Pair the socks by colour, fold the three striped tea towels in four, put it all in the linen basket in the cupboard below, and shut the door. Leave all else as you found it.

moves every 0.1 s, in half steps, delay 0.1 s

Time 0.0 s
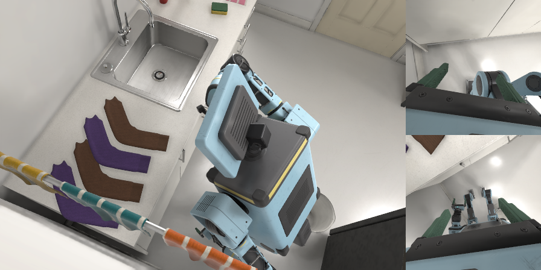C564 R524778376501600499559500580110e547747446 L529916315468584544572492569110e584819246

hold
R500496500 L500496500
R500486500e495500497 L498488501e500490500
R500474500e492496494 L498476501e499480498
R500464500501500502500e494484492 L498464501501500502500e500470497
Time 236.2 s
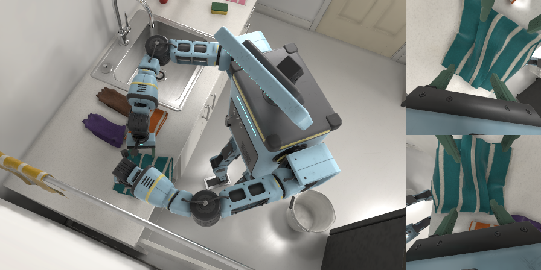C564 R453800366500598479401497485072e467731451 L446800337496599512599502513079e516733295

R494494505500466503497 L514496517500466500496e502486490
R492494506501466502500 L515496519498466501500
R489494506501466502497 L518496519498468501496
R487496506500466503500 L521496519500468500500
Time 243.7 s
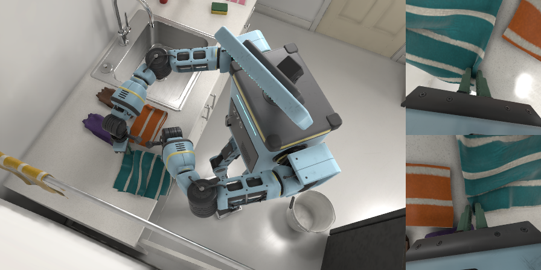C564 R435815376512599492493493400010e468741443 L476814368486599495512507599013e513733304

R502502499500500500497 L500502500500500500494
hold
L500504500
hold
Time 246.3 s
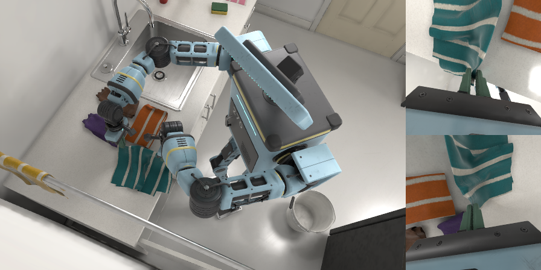C564 R431799375508598479472482406002e467734451 L475798362483598486528518594011e514721302

hold
hold
R497484497498502501500 L499484496498502501500
R495466494496504501500 L497464490496504501500
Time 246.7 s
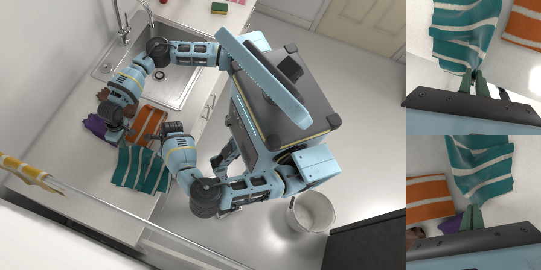C564 R431798375508597479472482406002e467734451 L475797362483597486528518594011e514720302

R494448489494506502500 L496446483494504502500
R492438484493506504500 L494438477493506501500
R488434479490506503500 L491436471491506502500
R487438477491506502500 L490438469491506502500
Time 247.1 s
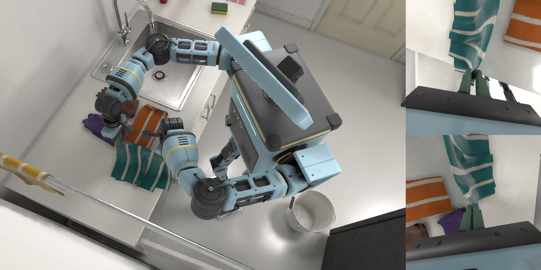C564 R429785372505596473468476408002e467729452 L473784357481596482532524592011e516712299

R487444475491506502500e500472487 L489442468491506502500
R486446470490506503500e500472484 L488446463490506503500
R485446469490506503500e499478483 L487446462490506503500
R483448467490504503500 L487448459490504503500
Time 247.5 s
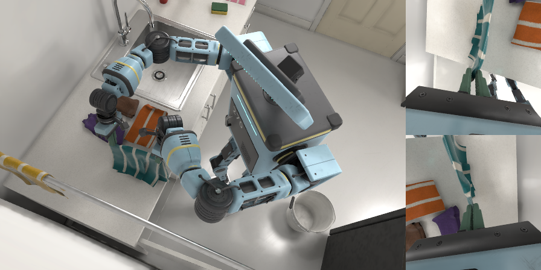C564 R426773366501594466465469412002e467724448 L471772349477594476535531588011e519705295

R481448461488502505500 L483448452487502503500e517464486
R479446455487502506500 L481448448485500504500e520462489
R478454451485500507500 L480456444485498504500e517470489
R477466447485500507500 L480466441485498504500
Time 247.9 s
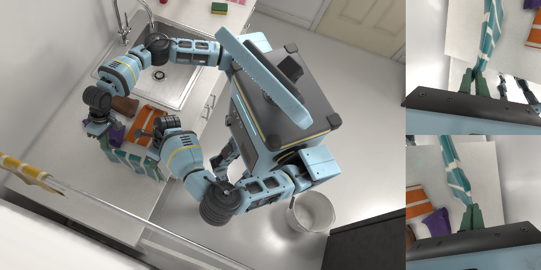C564 R421761356497590457465459415002e467720442 L467761338474591467535541585011e523698292

R476482442487500506500 L477480441485500504500
R474490441487500506500 L475490438487500506500
R475500438487500506500 L473500436488500505500
R475504438489502506500 L475504438488500505500
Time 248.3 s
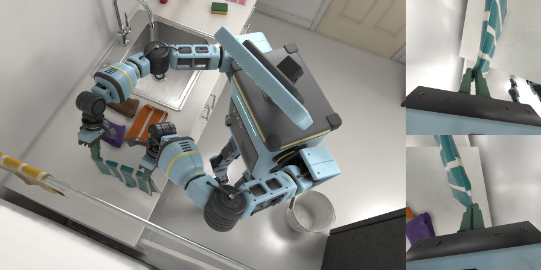C564 R415759343494586449467450420002e468722430 L461758324472586458533550580011e525697288

R479506450491502505500 L479506450491500505500
R486506465494500502500 L486506465494500502500
R492504484 L493504482
R498502494498500501500 L497502497498500501500
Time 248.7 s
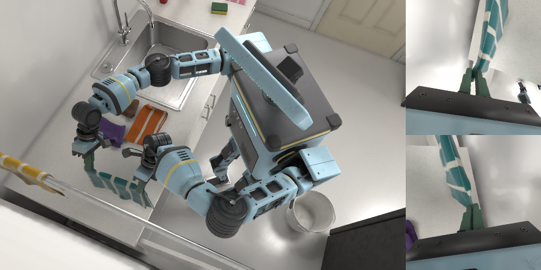C564 R412760335492583445468446422002e470723420 L458760316470584454532554578011e526698286

hold
L501500502
hold
hold
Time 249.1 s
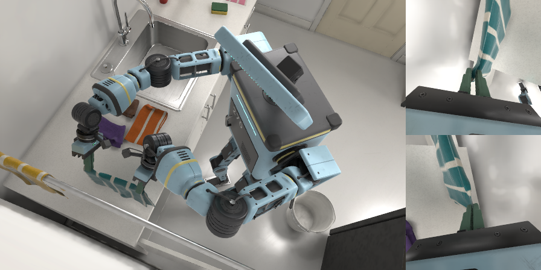C564 R412760335492583445468445423002e470723420 L458760316469583454532555577011e526698286

hold
R497500500 L499500498
hold
hold
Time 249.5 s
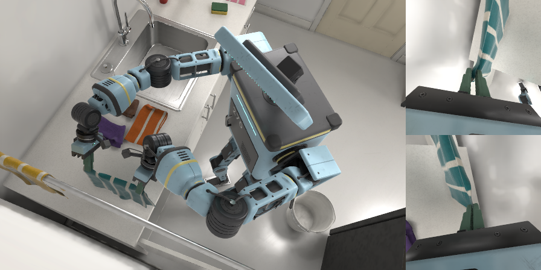C564 R412760335492583445468445423002e470723420 L458759316469583454532555577011e526698285

hold
hold
hold
hold
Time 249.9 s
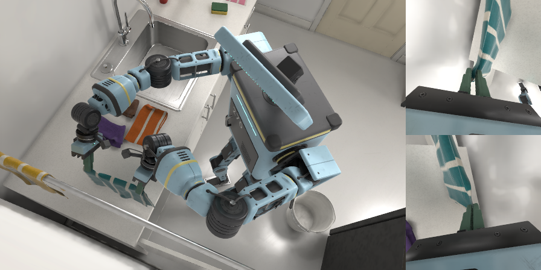C564 R412760335492583445468445423002e470723420 L458760316469583454532555577011e526698285

hold
hold
hold
hold
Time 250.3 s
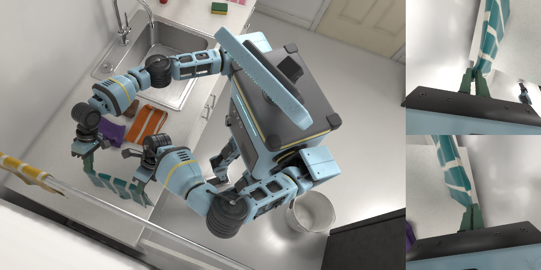C564 R412760335492583445468445423002e470723420 L458760316469583454532555577011e526698285

hold
hold
hold
hold
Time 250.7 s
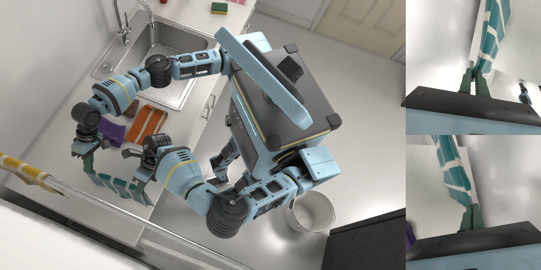C564 R412760335492583445468445423002e470723420 L458760316469583454532555577011e526698285

hold
hold
hold
hold
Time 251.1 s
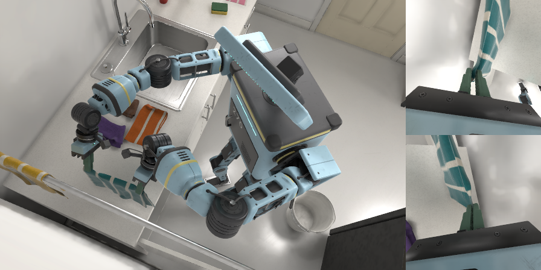C564 R412760335492583445468445423002e470723420 L458760316469583454532555577011e526698285

hold
hold
hold
hold
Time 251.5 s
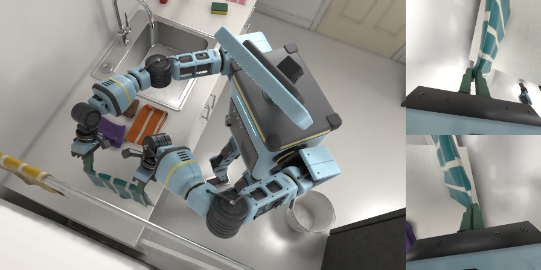C564 R412760335492583445468445423002e470723420 L458760316469583454532555577011e526698285

hold
hold
R506496498 L493500504
R509496495 L484500508
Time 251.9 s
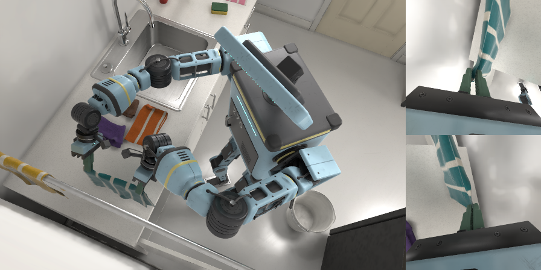C564 R412760334492583445468445423002e470723420 L457760316470583454532555577011e526698286

R512496495 L481500508
R510496497 L482500507
R506496498 L488500505
hold
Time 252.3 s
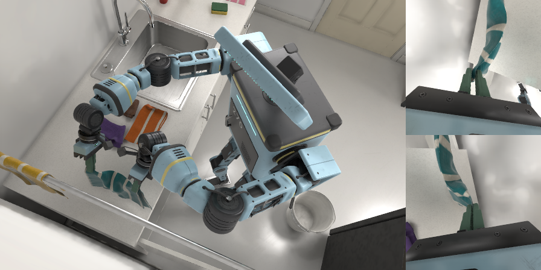C564 R414759334492583445468445423002e470723421 L454760317470583454532555577011e524699289

hold
hold
hold
hold
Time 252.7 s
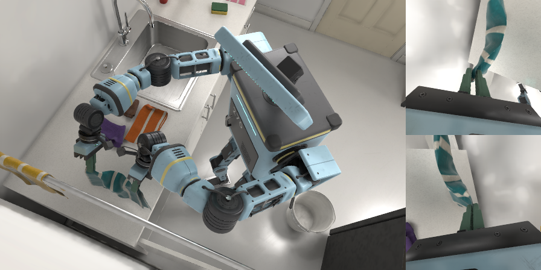C564 R414759334492583445468445423002e470723421 L454760317470583454532555577011e524699289

hold
hold
hold
hold
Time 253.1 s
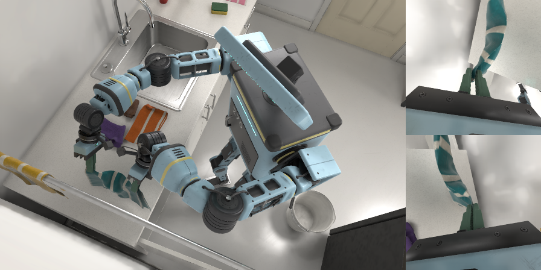C564 R414759334492583445468445423002e470723421 L454760317470583454532555577011e524699289

hold
hold
hold
L503500500
R498502501502500499500 L510508497503500500500e506496492
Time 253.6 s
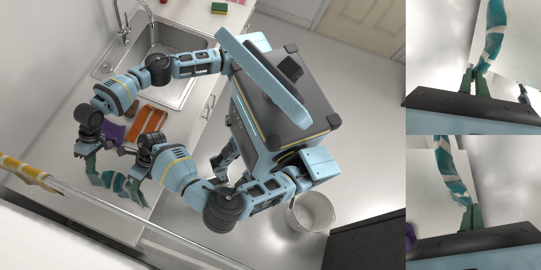C564 R414759334492583445468445423002e470723421 L454760317470583454532555577011e524699289

R496504501 L516520492
R497508500504500499500 L522532489504502499500
R497518500506500498500 L524544491506502498500
R498528504 L516548497506500501500
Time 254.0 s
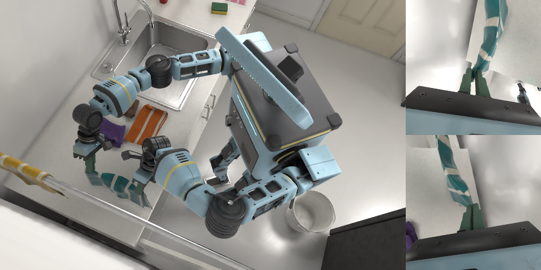C564 R414761334493585447468448421002e471723418 L458766316469585457533552579011e526701284

R500538510503500500500 L507550505503500500500
R503544516e491516523 L503548513502500499500
R505548519502500499500e490518529 L505548519503500497500
R509548524 L508544519
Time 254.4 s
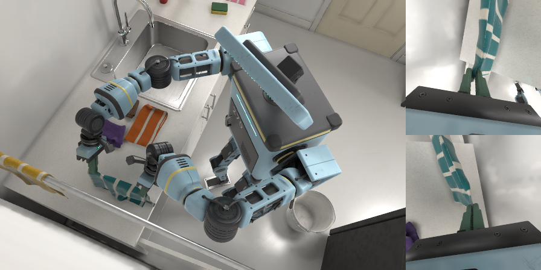C564 R414771337493585449468449420002e469727422 L459777318470586458533550580011e524707284

R510546525502500499500 L509542521503500500500e489516512
R511538530502500499500 L510534525
R514536533502500499500 L513532531502500499500
R515540537502500499500 L514536533
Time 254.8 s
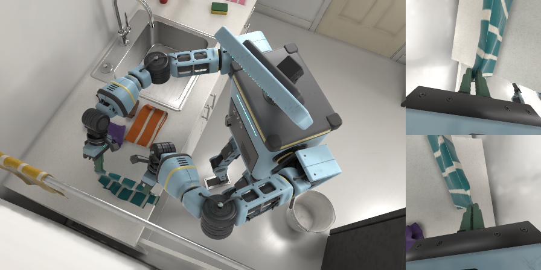C564 R417780343494586450467451420002e468732432 L462785323470587460533549581011e521710287

R513538538502500499500 L514532533502500499500
R513536538502500499500 L514530535
R515536537502500499500 L514530535503500500500
R515536537502500499500 L514532533
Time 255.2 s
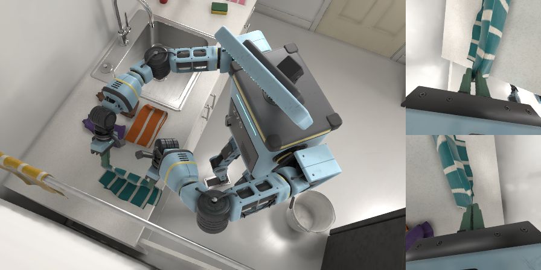C564 R420788351494587451467452419002e467736442 L465792331471587461533548581011e518715291

R515536537503500500500 L513530531
R514536535e501508538 L513530531502500499500
R514536535e502508537 L511528530e489512525
R514536535 L511530530
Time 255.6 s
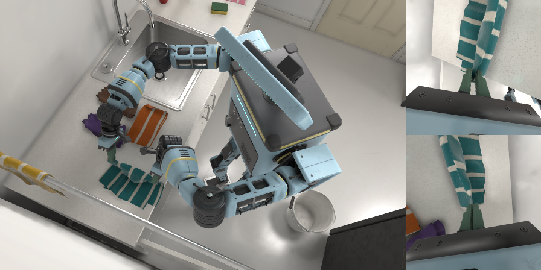C564 R424796359494587452467453418002e468739450 L468799338471588462533547582011e516719296

R514534535 L511526530
R515536537 L513528528
R514536535 L511528530
R514534535 L513528531
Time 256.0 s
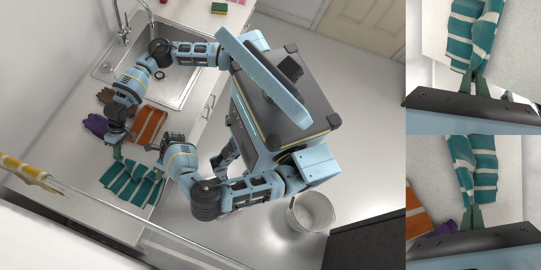C564 R427804367494587452467453418002e469742459 L470805344471588462533547582011e514723301

R515536537 L513526531
R513534538 L514528533
R514534535 L514528533
R510526528 L510522525
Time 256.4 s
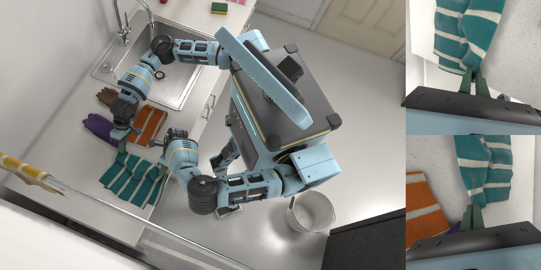C564 R430811375495587452467453418002e472745466 L473811351471588462533547582011e512728307

R508518519 L507514518
R505508509
L501502502
L500500500
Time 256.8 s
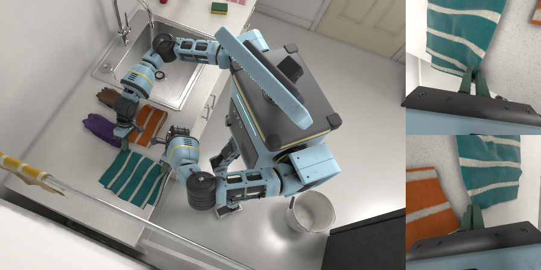C564 R431814378495587452467453418002e473746468 L474813353471588462533547582011e512729309

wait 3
L501500502
R501500502
L501500502
hold
hold
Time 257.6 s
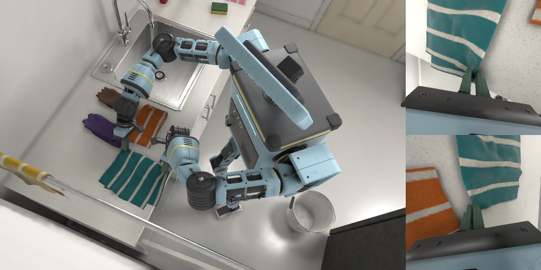C564 R432814378495587452467453418002e473746468 L474813354471588462533547582011e511729309

hold
L501500502500500500510
L501500504
L501500504
L504502507500500500512
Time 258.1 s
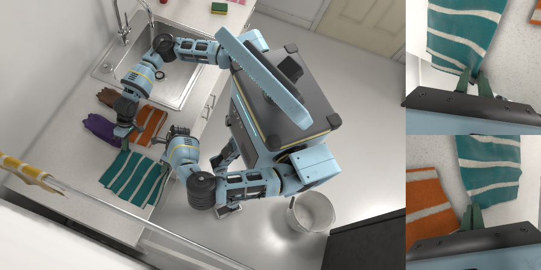C564 R432814378495587452467453418002e473746468 L475813354471587461533547582020e511729310

L504502507
L506502513502502499505
L506482516
L507460518503502497504e500470500
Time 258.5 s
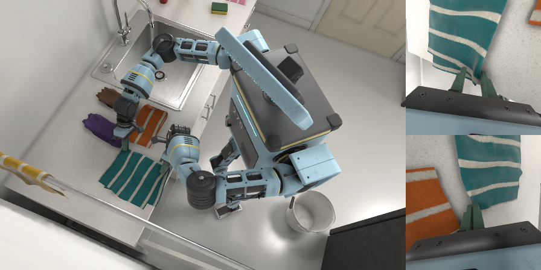C564 R432814378495587452467453418002e473746468 L475811356471587461534548581034e511728311

L503446510502504499500
L501454504503508497500
L500476500502518493500
L496492498502528490500
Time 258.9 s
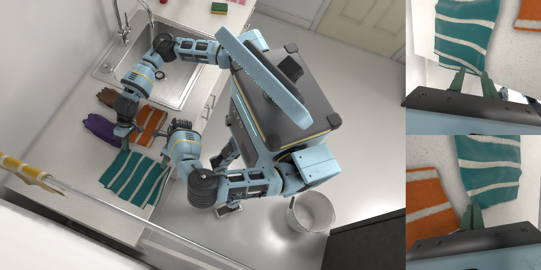C564 R432814378495587452467453418002e473746468 L476802357470589465541545579036e512722309

L493498495504532489500
L491498489505532491500
L489500483505532491500
L488500482504530489500
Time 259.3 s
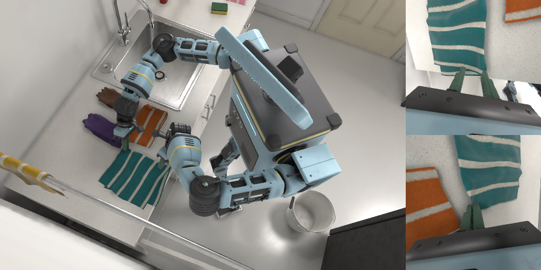C564 R432814378495587452467453418002e473746468 L474801355470592475563539568036e514721301

L486500480504530489500
L485500479504532489500e512492467
L484500474504532489500
L483500473504532489500
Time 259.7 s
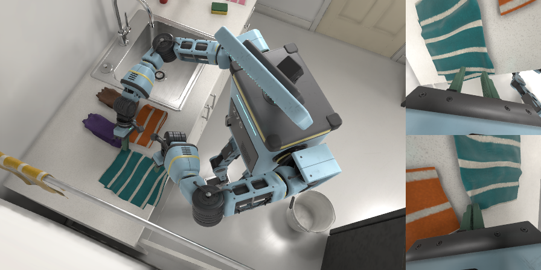C564 R432814378495587452467453418002e473746469 L471801350473595484580531551036e516720294

L481500471504532489500
L480500470502530490500
L480500467504530492500
L480500467505532491500
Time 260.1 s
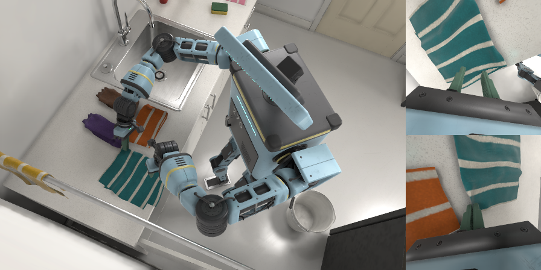C564 R432814378495587452467453418002e473746469 L466801343477597493592524532036e519721287

L479502465504532489500
L479502465504532489500
L479500465504532489500
L479498465502532490500e505506491
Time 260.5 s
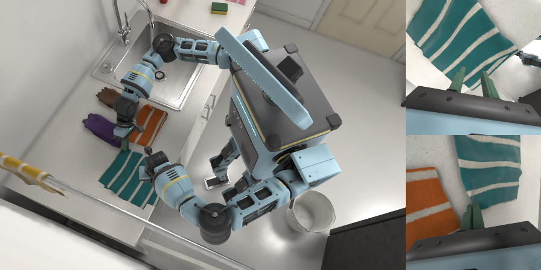C564 R432814378495587452467453418002e473746469 L462801336485599501598515509036e522723282

L479500465502532490500e503506495
L479500465504532489500
L480500467504532489500
L480500467504532489500
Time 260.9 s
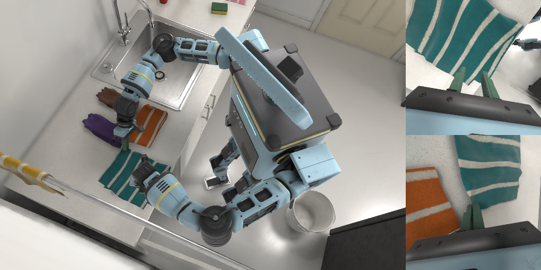C564 R432814378495587452467453418002e473746469 L457801328494600506599507486036e522726282

L482500468504532489500
L481502471504530492500
L481516471502524493500
L481532474502516496500
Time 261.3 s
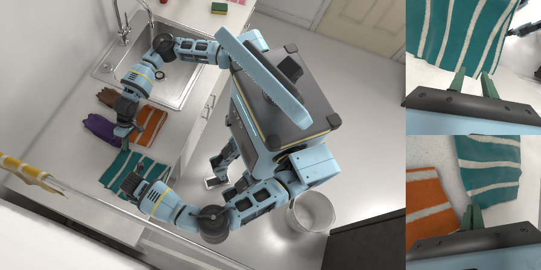C564 R432814378495587452467453418002e473746469 L453803321502600509594501465036e520730285

L485542479
L489542486
L495526494
L499508498
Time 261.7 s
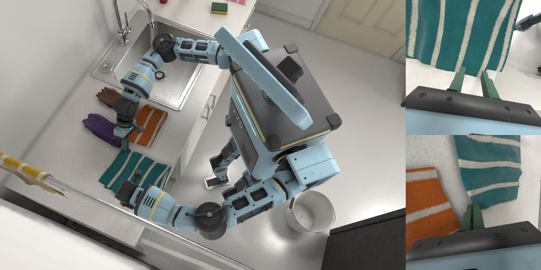C564 R432814378495587452467453418002e473746468 L451810318503599510592501462036e519736287

hold
L500500500499500498500
hold
L500500500
